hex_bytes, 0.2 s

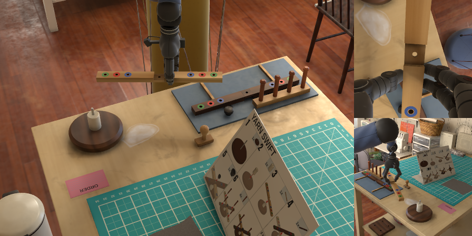R -43 1102 1387, -1 100 1, 4 -1 100, 30, tips 0 -26 176, 15 27 178, -15 26 177. Base. Camera 2163, -1 69 73, 100 2 0

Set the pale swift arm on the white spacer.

9E96AC7F27E480F8DCE5F800800800800800800800800800800800800
